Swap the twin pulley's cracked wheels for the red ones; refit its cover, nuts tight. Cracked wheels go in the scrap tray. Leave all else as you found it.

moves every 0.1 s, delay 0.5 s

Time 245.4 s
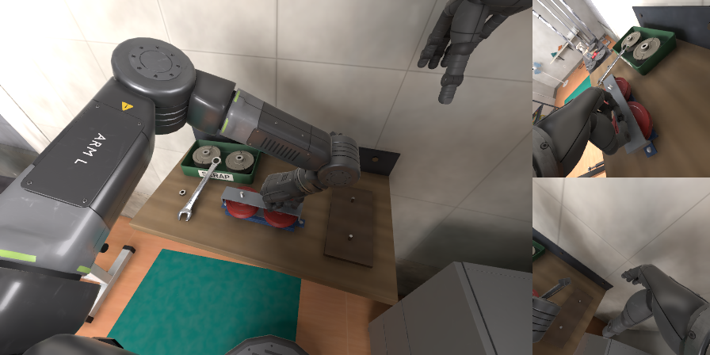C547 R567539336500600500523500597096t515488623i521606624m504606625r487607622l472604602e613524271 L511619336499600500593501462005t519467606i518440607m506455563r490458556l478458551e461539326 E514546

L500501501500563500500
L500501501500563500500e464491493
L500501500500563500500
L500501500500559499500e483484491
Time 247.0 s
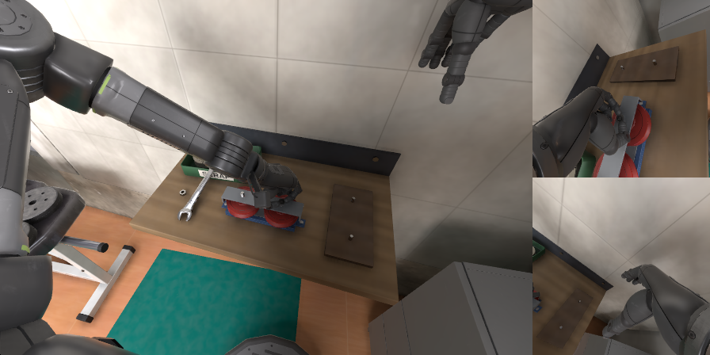C547 R567539336500600500523500597096t515488623i521606624m504606625r487607622l472604602e614524271 L512619337500600500410501457005t518467606i518440607m506455563r490458556l478458551e425523319 E514546

L500501500501512500500
L500501499500517500500
L499501499499522500500e473560513
L499500500499525500500
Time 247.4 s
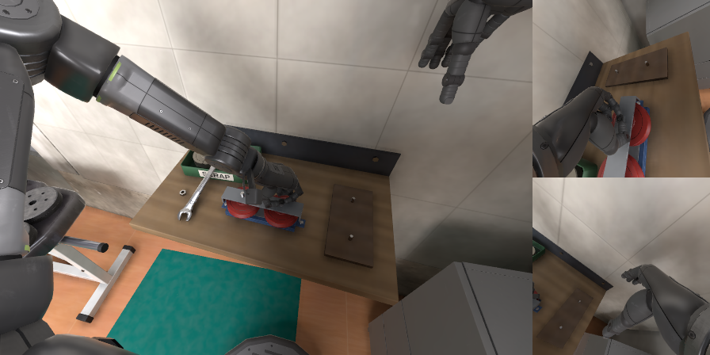C547 R567539336500600500523500597096t515488623i521606624m504606625r487607622l472604602e614524271 L512619337500600500405500469005t518467606i518440607m506455563r490458556l478458551e430518318 E514546

L499500500499526500500
L499501499500529500500
L499501499500538500500e525526512
L499501499500548500500
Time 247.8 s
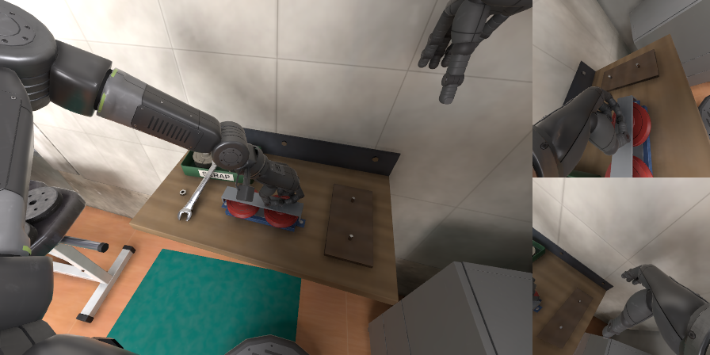C547 R567539336500600500523500597096t515488623i521606624m504606625r487607622l472604602e614524271 L512619337500600501401500487005t518468606i518440607m506455563r490458556l478458551e423526320 E514546

L499501498500557500500e551520516
L499501498500560500500
L499501498500563500500e569507512
L499501497500564500500
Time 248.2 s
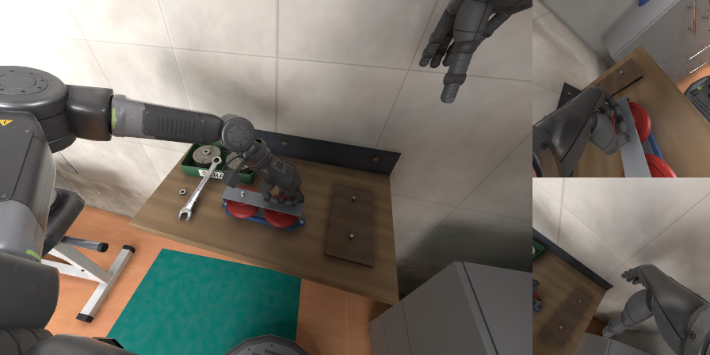C547 R567538336500600500523500597096t515488623i521606624m504606625r487607622l472604602e614524271 L512619337500600500403500524005t518468606i518440607m506455563r490458556l478458551e416545322 E514546

L498501497501563500500e569498503
L497501497501563500500
L497501498501563501500e561495496
L497501498501560501500
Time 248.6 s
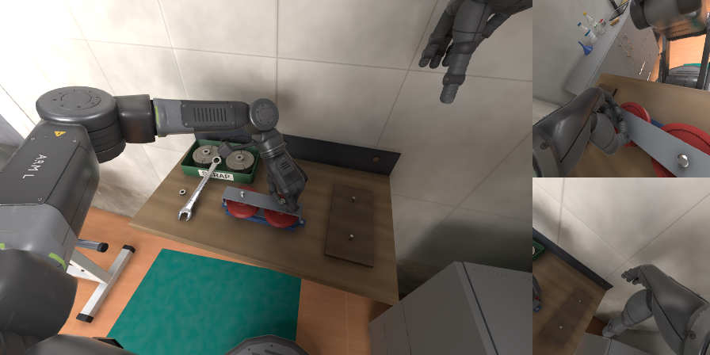C547 R567539336500600500523500597096t515488623i521606624m504606625r487607622l472604602e614524271 L513619336501600500446500584005t518468606i518440607m506455563r490458556l478458551e429554326 E514546

L497501498501542501500
L497501499501520501500
Le519495496
hold
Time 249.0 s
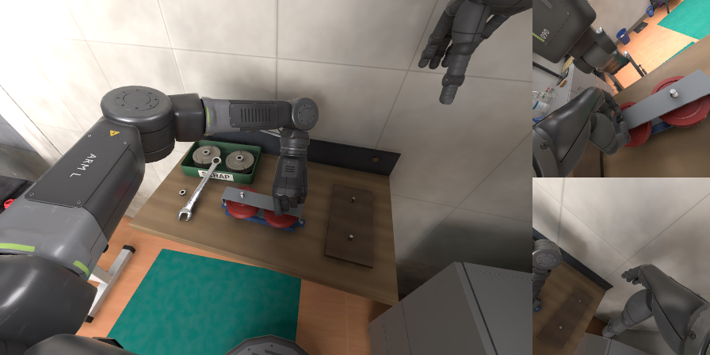C547 R567539335500600500523500597096t515488623i521606624m504606625r487607622l472604602e614524270 L512619335502600499528501596005t518468606i518440607m506455563r490458556l478458551e449555328 E514546

hold
hold
Lt499497499i501504499r500499500
L498501499501498500500t500499500i500501500r500499500
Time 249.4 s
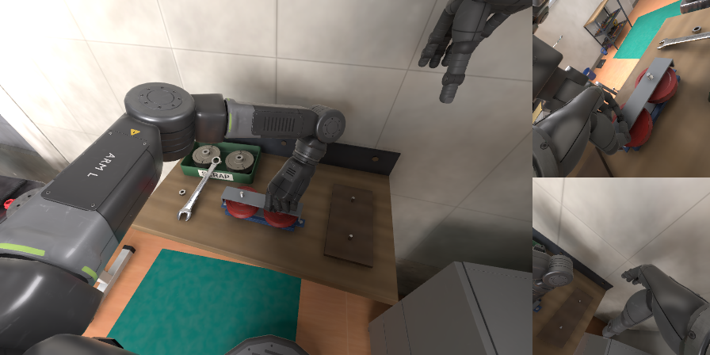C547 R567539335500600500523500597096t515488623i521606624m504606625r487607622l472604602e613524271 L512619335501600498570501572005t519468606i518440607m506455563r490458556l478458551e458554328 E514546

L498500499t500501500i500499500r500501500
L497500499501497500500t500502500i500498500r500501500
L497499500501493501500t500503500i500498499
L498499500501485501500t499503501i499497500
L498498500501467500500t499506500i499494500m500501504r500500503l500501501
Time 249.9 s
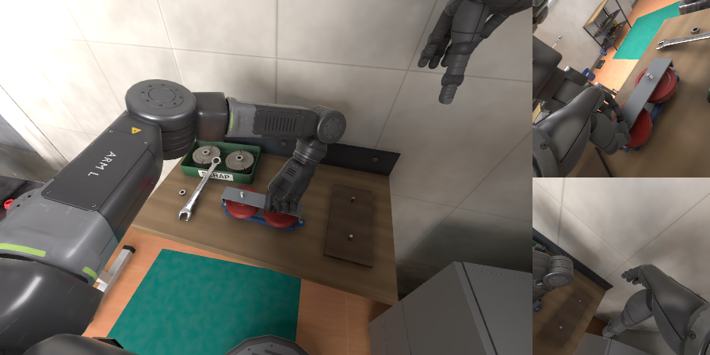C547 R567539336500600500523500597096t515488623i521606624m504606625r487607622l472604602e613524271 L512619335500600498570501572005t519468606i518440607m506455563r490458556l478458551e459553328 E514546

L498499501501450499500t498504499m500501506r500501503l501503503e483504502
L498499502501440500500t499502499r500501507l501502506
L498500502500437500500i500498500m500500506l500501504e466501501
L499500501500437500500m500500506l500500502
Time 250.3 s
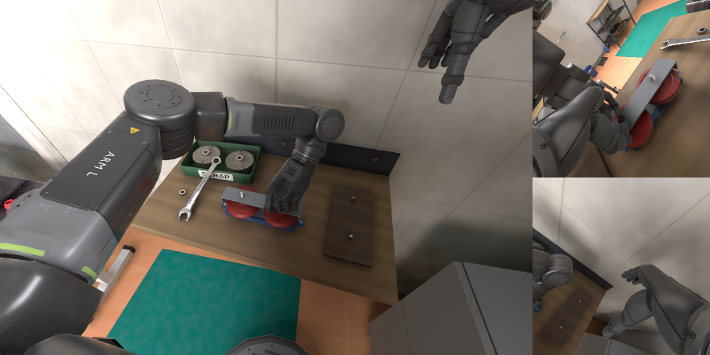C547 R567539336500600500523500597096t515488623i521606624m504606625r487607622l472604602e613524271 L512619335500600499564501577009t519471607i518438607m506455563r490458556l478458551e458553328 E514546

L498501501500437499500r500500502l500500502e457494496
L499501500500437499500r500500502
L498501501500437499500m500500501e459483490
L498500501500443499500r499500502l500500502
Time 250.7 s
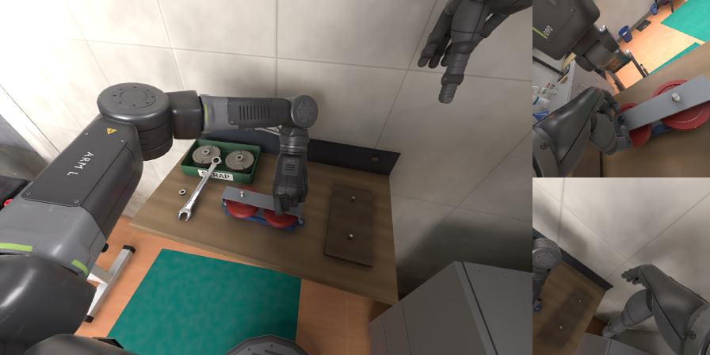C547 R566539336500600500523500597096t515488623i521606624m504606625r487607622l472604602e613524271 L512618336500600500504500600016t518475606i517433607m506456568r491460561l479460555e448554329 E514546

L497500501501449499500e484469493
L498500500501457499500r500500501
L498500499500469499500l501501501e509465498
L498500499500480499500
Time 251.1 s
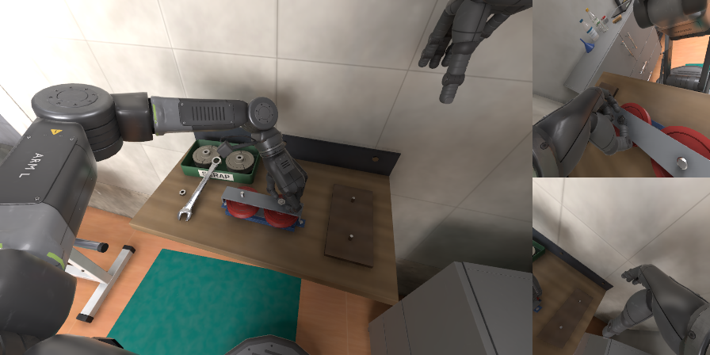C547 R567539336500600500523500597096t515488623i521606624m504606625r487607622l472604602e614524271 L513618336499600500427500568016t518475606i517432607m506456574r491460564l478460557e428553326 E514546

L498501500500484500500
L498500501500485500500e529461500
L498501501500485500500
L498500502501485500500
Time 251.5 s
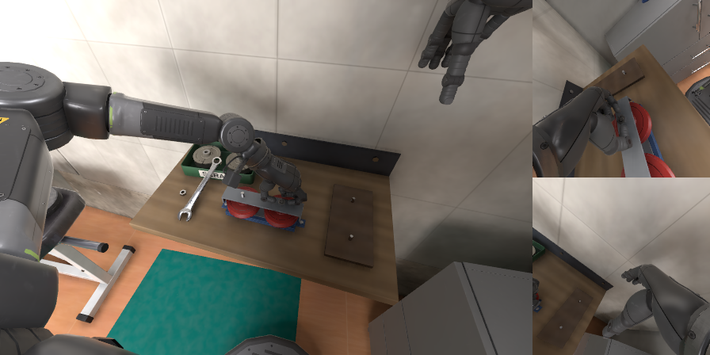C547 R567539336500600500523500597096t515488623i521606624m504606625r487607622l472604602e614524271 L512618337500600501400500510016t518475606i517432607m506456574r490460566l478460559e416544322 E514546

L498500500500486500500e540461496
L497500499499486500500
L497501499499479500500
L497501501500469500500
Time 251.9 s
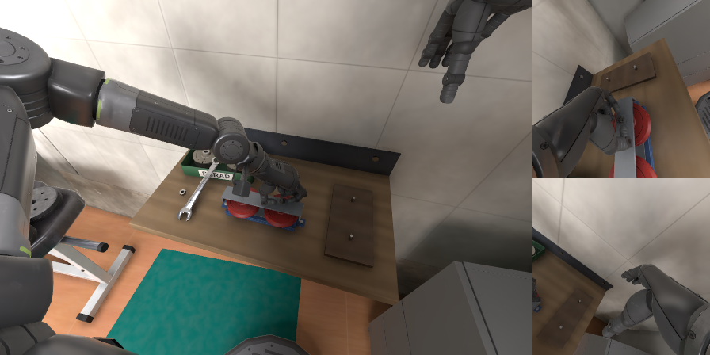C547 R567539336500600500523500597096t515488623i521606624m504606625r487607622l472604602e614524271 L512618337500600500401500487016t518475606i517432607m506456574r490460566l479461560e418533320 E514546

L497499504501462499500
L497499503501456499500e515526513
L499500500501448500500e538514516
L499501498500440500500e557508517
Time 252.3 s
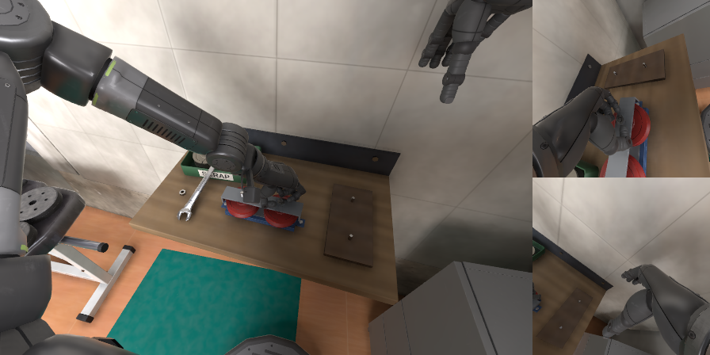C547 R567539336500600500523500597096t515488623i521606624m504606625r487607622l472604602e613524271 L511618336500600500405500468016t518475606i517432607m506456574r490460566l479461560e426520319 E514546

L499500498500437500500
L498501498500436500500e572506512
L497501497500437501500
L497502497500437501500e569514504
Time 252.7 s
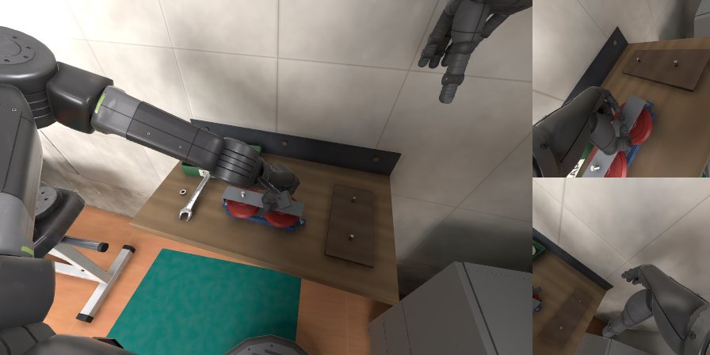C547 R567539336500600500523500597096t515488623i521606624m504606625r487607622l472604602e614524271 L511618337500600500434500425016t518475606i517432607m506456574r490460566l479461560e420534321 E514546

Re512505488 L498504496499437501500e565512500
L499505497499437501500e559513497
L500506497499437501500e552512495
L500503497500450501500e542506494
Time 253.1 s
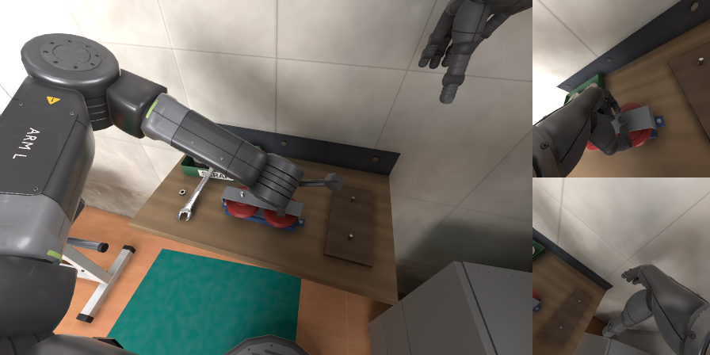C547 R567539336500600500523500597096t515488623i521606624m504606625r487607622l472604602e613524271 L511618337501600500512500401016t518475606i517432607m506456574r490460566l479461560e436538326 E514546

L499501498500473501500
L497501499
hold
L498501500500500499500
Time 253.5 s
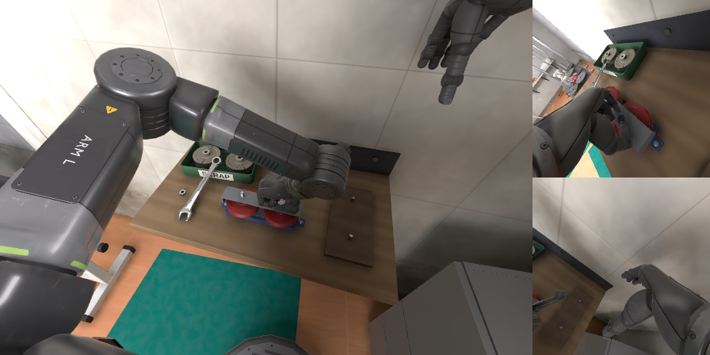C547 R567539336500600500523500597096t515488623i521606624m504606625r487607622l472604602e613524271 L511619336500600500583500444016t518475606i517432607m506456574r490460566l479461560e454542328 E514546

hold
Lt500497500i500502500
Lt500495500i500504501
Li500504501
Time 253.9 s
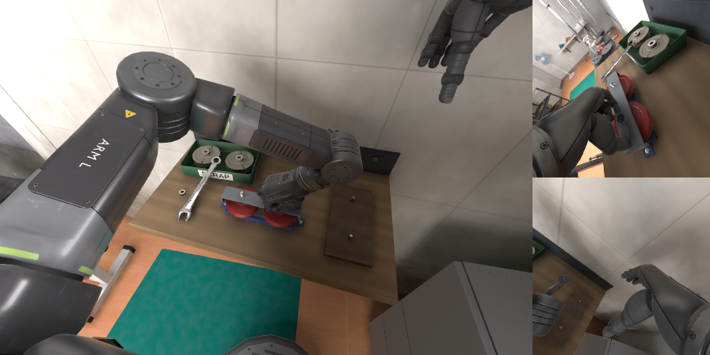C547 R566539336500600500523500597096t515488623i521606624m504606625r487607622l472604602e613524271 L511619335499600499597501476016t518475606i517432607m506456574r490460566l479461560e461543327 E514546

Lt500497500i501505500
Lt500498500i501505500
Li501505500
Lt499503500i500505500
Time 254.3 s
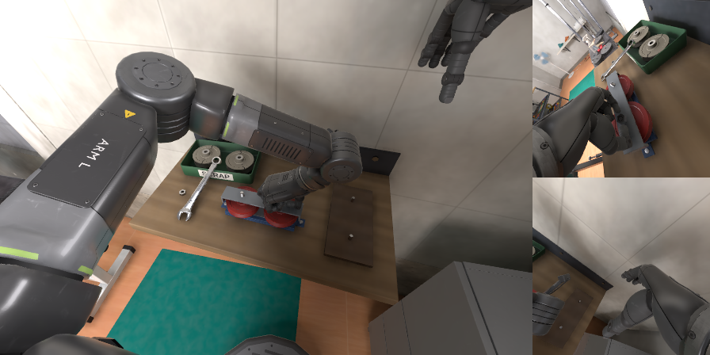C547 R567539336500600500523500597096t515488623i521606624m504606625r487607622l472604602e613524271 L511619335500600499597500476014t518474606i517433607m506456574r490460566l479461560e460543327 E514546

Lt500501499i500501499
Lt500498499i500502498r500500499l500500499
Lt501495498i501504497m500500497r500500497l500500498
L498501499500504500500t501494498i501506497l501500497
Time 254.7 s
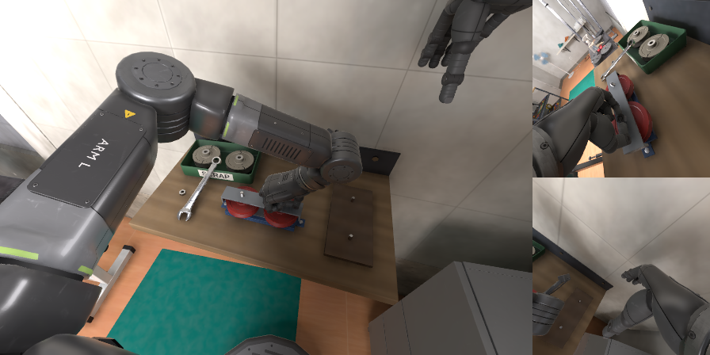C547 R567539336500600500523500597096t515488623i521606624m504606625r487607622l472604602e613524271 L511619335500600499597500476008t518470607i518438608m506456574r490460566l479461560e460543327 E514546

L498501500500524500500m500500497r500500497
L497501501501547500500t500495498i501507497m500500497r500500497l501499497e502484497
L497501502501560500500m500500497
L497500502500564500500m500500497r500500497l500500498
L498501502500564500500i501507497m500500497r500500497l500500498e476483498
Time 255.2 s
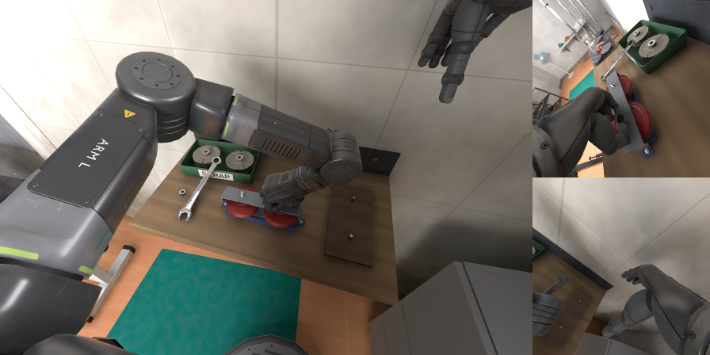C547 R567539336500600500523500597096t515488623i521606624m504606625r487607622l472604602e613524271 L511619335500600499597500476006t518469606i518440607m506456573r490460565l479461559e460543327 E514546

L499501502500564500500
L499501502500565500500m500500497r499499497l500499498e465487495
L500501501500564500500
L500501501500565499500m500500497l500499498e464490491
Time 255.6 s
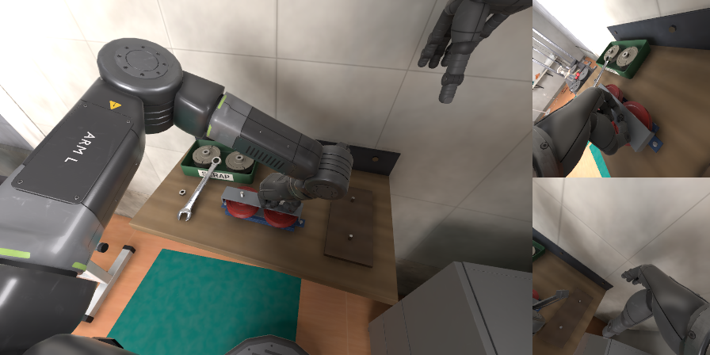C547 R566539336500600500523500597096t515488623i521606624m504606625r487607622l472604602e613524271 L511619336499600500573500431005t518468606i518440608m507456569r491460561l479460555e455538327 E514546

L500501500500561499500
L500500500500546499500m500499498r500499499l500499499
L500501499500530499500
L500501498500521500500e519482499
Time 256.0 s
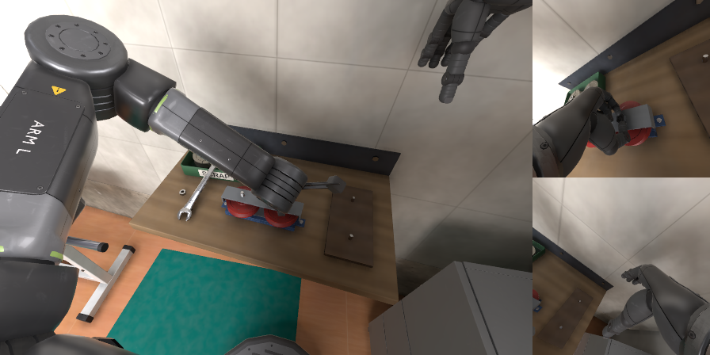C547 R567539336500600500523500597096t515488623i521606624m504606625r487607622l472604602e613524271 L511619337499600500494500400004t518467606i518440608m507456566r490460558l479460553e438532325 E514546

L500501498500519500500r500498499
L499501498500518500500
L499501498499517500500e533476498
L499501498499517500500e535478498
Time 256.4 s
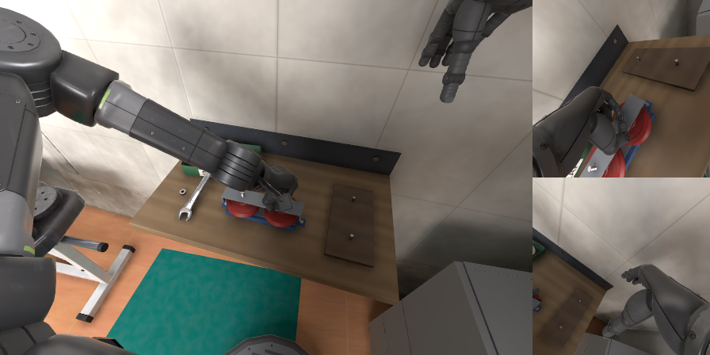C547 R567538336500600500523500597096t515488623i521606624m504606625r487607622l472604602e614524270 L512619337500600501425500434004t518467606i518440608m507456563r490459557l478459551e423529321 E514546

L499501501500515500500e524490501
L499501501501512500500
L499501499500510500500
L499501499499510500500
